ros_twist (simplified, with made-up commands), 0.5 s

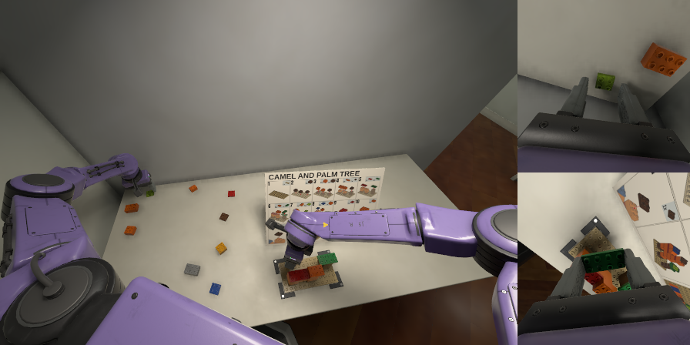R 366 2 869, 0 0 -100, 100 0 0, 63. L 433 687 803, 13 11 -98, -66 75 0, 48. Base. Camera 123 28 1536, 61 23 -76, 35 -93 0

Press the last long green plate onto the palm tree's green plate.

right_twist: {linear: {x: 0.058, y: -0.156, z: 0.023}, angular: {x: 0.02, y: 0.01, z: 0.70}}
right_gripper: {position: 0.053}
left_twist: {linear: {x: 0.000, y: 0.000, z: 0.000}, angular: {x: 0.00, y: 0.00, z: 0.00}}
left_gripper: {position: 0.048}
cmd_vel: {linear: {x: 0.000, y: 0.000}, angular: {z: 0.000}}
